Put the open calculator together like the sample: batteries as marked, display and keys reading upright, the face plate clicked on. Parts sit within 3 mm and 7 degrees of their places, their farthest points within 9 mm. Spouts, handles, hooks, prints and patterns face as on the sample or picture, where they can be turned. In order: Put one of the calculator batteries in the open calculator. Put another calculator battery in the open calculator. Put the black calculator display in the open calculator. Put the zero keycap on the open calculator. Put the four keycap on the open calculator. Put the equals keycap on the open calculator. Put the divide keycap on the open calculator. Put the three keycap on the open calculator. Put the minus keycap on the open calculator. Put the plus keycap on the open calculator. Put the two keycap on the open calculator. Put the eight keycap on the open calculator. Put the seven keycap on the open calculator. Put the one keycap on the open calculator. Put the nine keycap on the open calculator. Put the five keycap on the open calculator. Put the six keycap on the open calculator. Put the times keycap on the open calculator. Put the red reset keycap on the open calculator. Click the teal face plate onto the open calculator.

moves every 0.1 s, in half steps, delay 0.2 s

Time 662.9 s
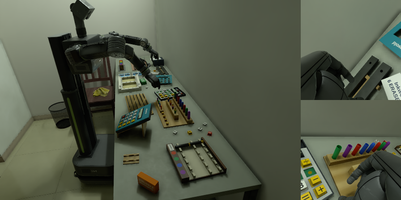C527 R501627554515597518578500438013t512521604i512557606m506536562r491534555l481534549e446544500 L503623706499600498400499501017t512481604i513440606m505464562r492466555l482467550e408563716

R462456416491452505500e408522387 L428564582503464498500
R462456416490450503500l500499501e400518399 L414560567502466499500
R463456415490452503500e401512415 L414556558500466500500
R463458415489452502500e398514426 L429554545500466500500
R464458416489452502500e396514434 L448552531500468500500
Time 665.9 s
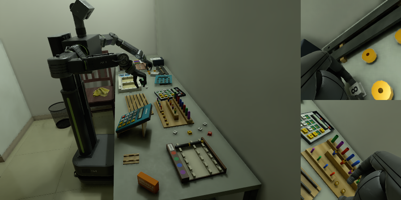C527 R479602505500600500593500537013t512521604i512557606m506536562r491534555l482533550e391554461 L486651731500600500409500459008t512477604i513449606m505463561r492466554l482467549e403566717

L499492498t501493499m500500497r500500498l500500498
L500466496r500500498
L502436492
L508408474m500500498r500499498l500499499
L519400449
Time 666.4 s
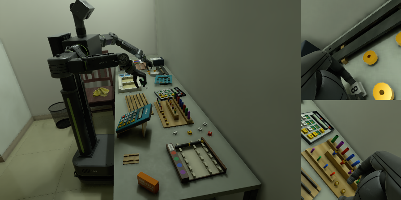C527 R479602505500600499593500537013t512521604i512557606m506536562r491534555l482533550e391554461 L487645730500600500409500458008t513476605i513448605m505463557r492466551l482467546e401564718

L535422419
L549452394
L559478379
L563492374e576510483
L563496372
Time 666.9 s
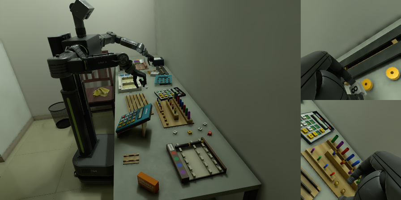C527 R479602505500600499593500537013t512521604i512557606m506536562r491534555l482533550e391554461 L494633714500600500409500458008t513476605i513448605m505463556r492465550l482466546e403563717

L563496372500502500500
L561496375500508500500
L559498379500518500500
L555498386502530499500
L555498388503540501500
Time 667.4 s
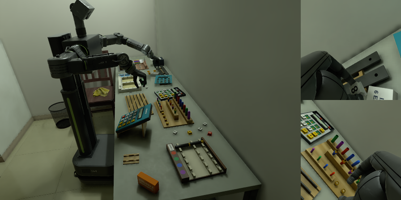C527 R479602504500600500593500537013t512521604i512557606m506536562r491534555l482533550e391554461 L508632687500600500407500462008t513476605i513448605m505463556r492465550l482466546e421566711

L551498390503546501500e568506455
L552498392503550501500e567502453
L552498392502550499500e565498450
L552498392502550499500
L552496392502550499500
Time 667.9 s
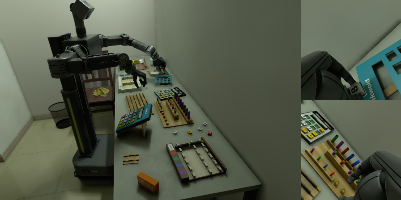C527 R479602504500600499593500537013t512521604i512557606m506536562r491534555l482533550e391555461 L519633664499600502400499494008t513476605i513448605m505463556r492465550l482466546e435567701

L552498392503550498500
L552498392502550496500
L550498392502550496500
L541500389501548497500
L530504387503548498500
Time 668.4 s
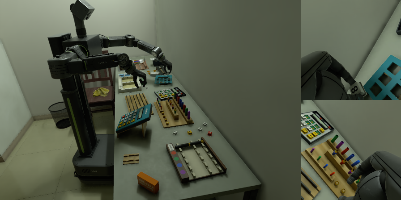C527 R479602504500600500593500537013t512521604i512557606m506536562r491534555l482533550e391555461 L531632640501600505405500530008t513476605i513448605m505463556r492465550l482466546e448568687

L515508384502548496500e540512423
L499512384502550496500
L483516385501550497500
L472518386501550497500
L468518387501550497500
